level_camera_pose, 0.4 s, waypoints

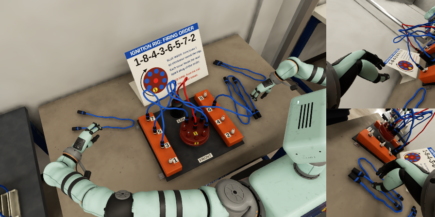R 441 962 711, 0 100 0, -98 0 -22, 22, tips 13 22 104, 20 56 105, 5 57 105. L -274 810 445, 30 66 69, -30 75 -59, 22, tips 13 -22 105, 20 -57 105, 5 -57 105. Base. Camera 1052, -2 83 56, 100 3 0
R610740428500600500402500478022t500500500i500500500m500500500 L431703361530566569470575441022t500500500i500500500m500500500 B500500500

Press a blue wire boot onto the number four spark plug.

R610742427500600499403500478022 L432703361
